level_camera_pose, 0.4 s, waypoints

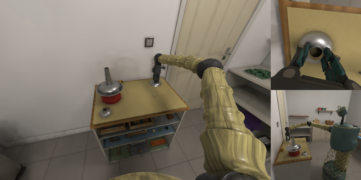R 217 576 933, 0 100 0, 2 0 -100, 46. Base. Camera 629, 0 61 79, 100 0 0
R554644483500600500502500400046 B500500500

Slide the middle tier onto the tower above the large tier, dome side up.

R546620479500600500507500400035
